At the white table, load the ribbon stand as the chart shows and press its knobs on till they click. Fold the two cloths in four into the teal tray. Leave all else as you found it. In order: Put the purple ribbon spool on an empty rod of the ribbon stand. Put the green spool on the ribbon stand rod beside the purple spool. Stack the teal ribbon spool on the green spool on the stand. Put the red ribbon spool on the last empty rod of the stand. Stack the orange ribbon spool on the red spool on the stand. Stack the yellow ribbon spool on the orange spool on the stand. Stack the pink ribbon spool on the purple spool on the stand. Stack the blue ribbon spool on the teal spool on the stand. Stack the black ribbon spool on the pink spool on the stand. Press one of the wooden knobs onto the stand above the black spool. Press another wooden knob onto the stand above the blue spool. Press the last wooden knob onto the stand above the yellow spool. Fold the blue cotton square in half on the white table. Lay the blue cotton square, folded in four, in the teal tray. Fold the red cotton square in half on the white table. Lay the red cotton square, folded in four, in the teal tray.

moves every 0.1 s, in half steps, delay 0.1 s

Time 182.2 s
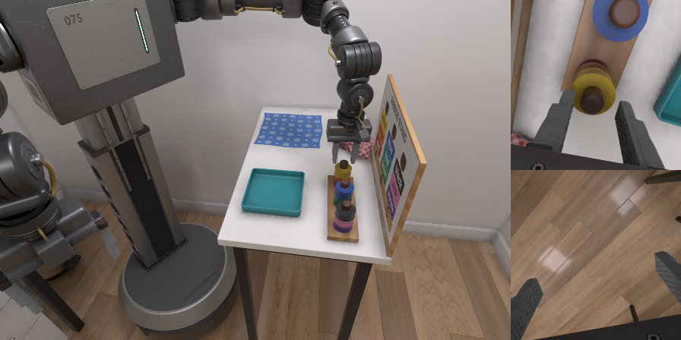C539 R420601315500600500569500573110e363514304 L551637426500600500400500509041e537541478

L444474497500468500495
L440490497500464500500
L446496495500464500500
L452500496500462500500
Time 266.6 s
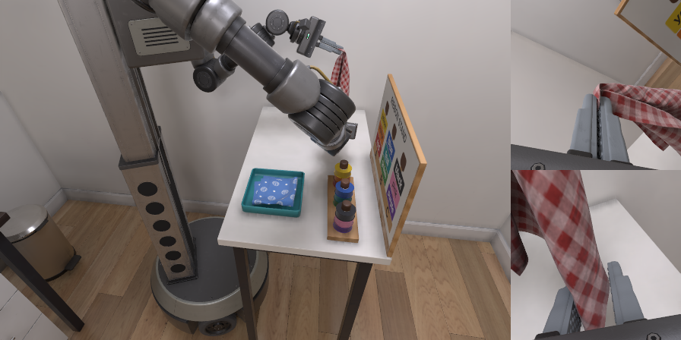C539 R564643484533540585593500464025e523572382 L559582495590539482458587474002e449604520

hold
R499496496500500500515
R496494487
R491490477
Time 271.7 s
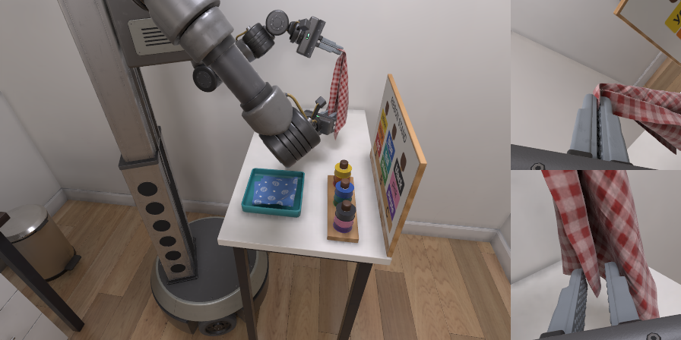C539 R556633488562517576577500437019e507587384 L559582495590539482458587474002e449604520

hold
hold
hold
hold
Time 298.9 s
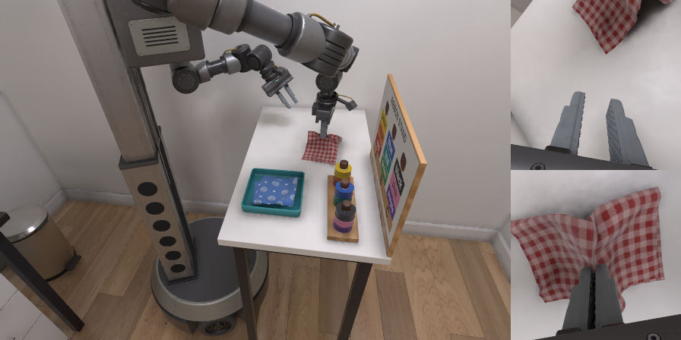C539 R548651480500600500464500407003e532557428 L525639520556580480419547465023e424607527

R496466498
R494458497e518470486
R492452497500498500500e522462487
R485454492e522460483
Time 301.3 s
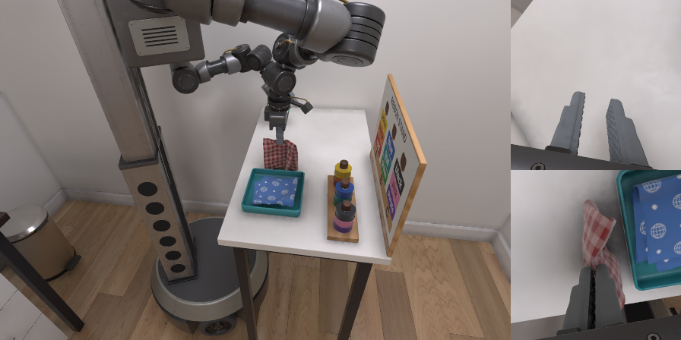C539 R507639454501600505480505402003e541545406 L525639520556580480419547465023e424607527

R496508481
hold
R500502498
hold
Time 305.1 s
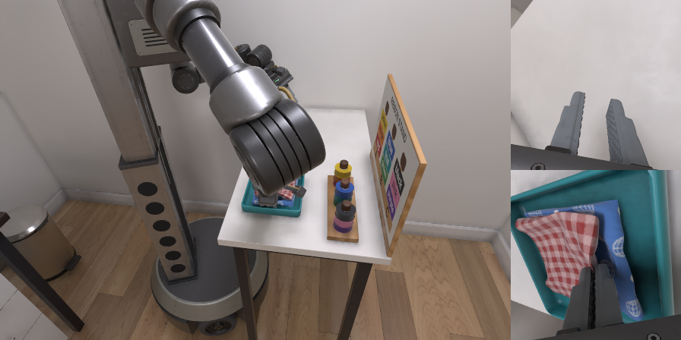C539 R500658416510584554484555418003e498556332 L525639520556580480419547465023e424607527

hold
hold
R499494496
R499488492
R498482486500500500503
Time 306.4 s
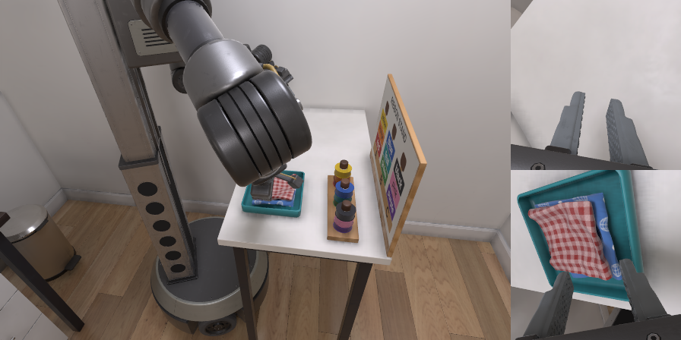C539 R495642405510587549483550415047e491541321 L525639520556580480419547465023e423607527

R470456462492500501506
R468462464492498501500
R468468468494498501505
R473476474496500501500
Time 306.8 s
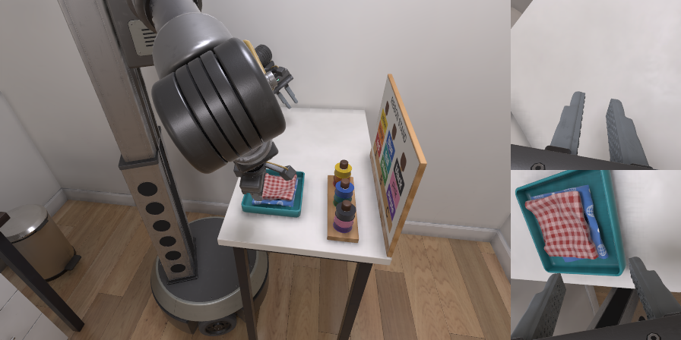C539 R490632397509590543483544412063e483531315 L525639520556580480419547465023e423607527

R476482479496500501500
R484486484496500501500
R489488489
R495494495
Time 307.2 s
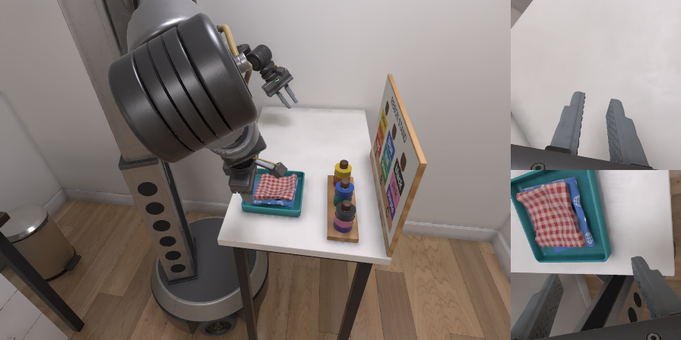C539 R485627392508591540483541411068e478526312 L525639520556580480419547465023e423607527

R498498498500500500503
R500500500
hold
hold
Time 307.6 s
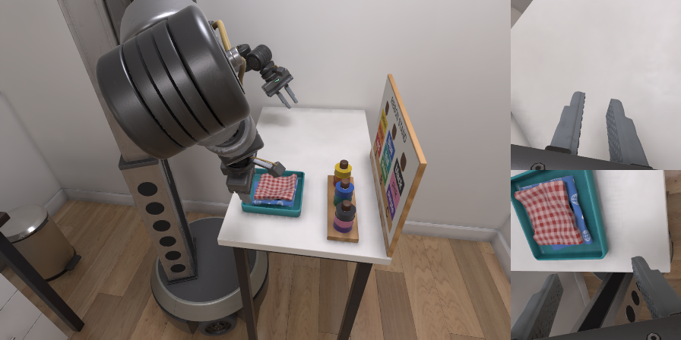C539 R484627391508591540483541410071e476524312 L525639520556580480419547465023e424607527

hold
hold
hold
hold
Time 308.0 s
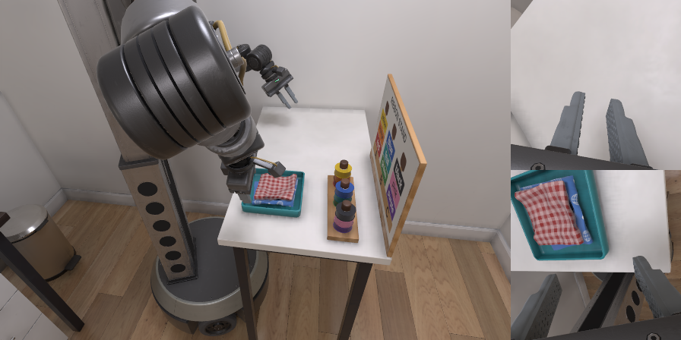C539 R484627392508591540483541410071e477524312 L525639520556580480419547465023e424607527

hold
hold
hold
hold
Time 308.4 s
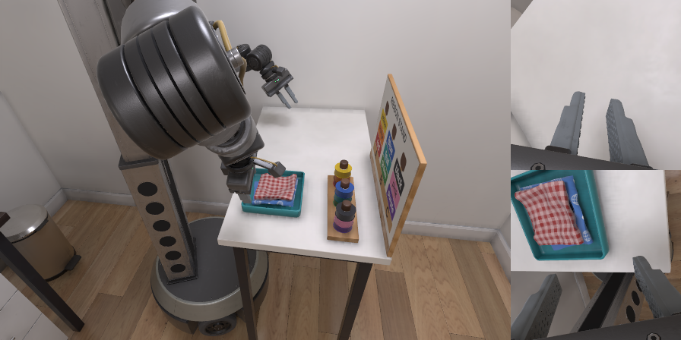C539 R484627392508591540483541410071e477524312 L525639520556580480419547465023e423607527

done
